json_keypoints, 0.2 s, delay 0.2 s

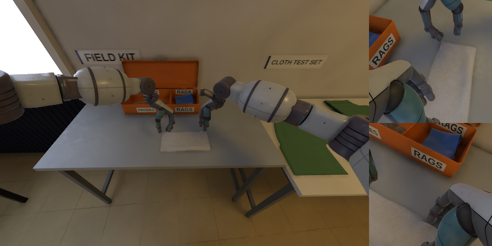R 721 -110 899, -48 17 -86, 88 11 -47, 39, tips 21 29 153, 30 87 154, 6 88 155. L 698 114 896, -52 9 -85, -56 71 42, 37, tips 21 -30 153, 30 -87 154, 6 -87 155. Base. Head 0 45. Camera 196 1 1447, 71 0 -71, 0 -100 0
{"right": {"points": [778.4, -129.8, 1002.2, 695.2, -112.7, 912.5, 746.6, -106.5, 885.1], "thumb": [21.1, 28.7, 152.9], "index": [30.2, 87.3, 154.4], "middle": [5.5, 88.0, 154.6]}, "left": {"points": [760.4, 103.0, 998.0, 681.6, 134.2, 908.5, 713.6, 93.8, 884.3], "thumb": [21.4, -29.5, 153.4], "index": [30.1, -86.7, 154.5], "middle": [5.7, -86.9, 154.6]}, "base": [0.0, 0.0, 0.000], "head": [0.001, 0.786]}

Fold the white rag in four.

{"right": {"points": [749.5, -115.2, 1009.0, 672.7, -107.7, 911.9, 729.8, -102.7, 887.2], "thumb": [21.0, 26.5, 152.9], "index": [30.2, 89.6, 154.4], "middle": [5.5, 88.4, 154.6]}, "left": {"points": [718.3, 83.3, 1005.2, 661.1, 133.7, 907.8, 685.5, 83.1, 886.0], "thumb": [21.4, -27.5, 153.4], "index": [30.2, -88.2, 154.5], "middle": [5.7, -88.6, 154.7]}, "base": [0.1, 0.2, 0.000]}
